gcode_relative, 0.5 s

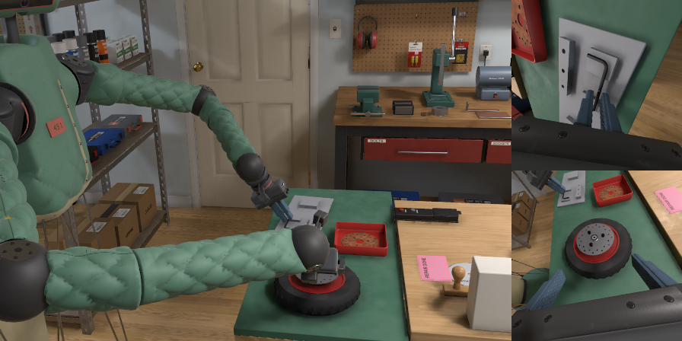R 812 -276 151, 7 74 -67, 100 -10 0, 110. L 734 221 33, 52 9 -85, -85 19 -50, 12. Base. Camera 798 -1341 809, -9 93 -37, 100 8 -4

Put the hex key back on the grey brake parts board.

T2 G91 G1 X-27.9 Y-5.1 Z56.8 A0.1 B0.1 C0.0 S52.3
